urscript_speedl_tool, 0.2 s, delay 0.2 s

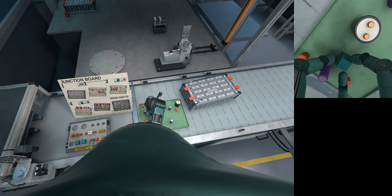R 33 813 354, 0 100 0, 38 0 -92, 35, tips 0 -26 152, 22 13 152, -22 13 152. Base. Camera 855, 0 87 50, 100 0 0

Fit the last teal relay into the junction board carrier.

speedl(in_tool([0.002, -0.003, 0.002, -0.01, 0.00, 0.04]), a=5)
rq_move(194)
set_thumb([0.000, 0.000, 0.000])
set_index([0.000, 0.000, 0.000])
set_middle([0.000, 0.000, 0.000])
set_base([0.000, 0.000, 0.00])
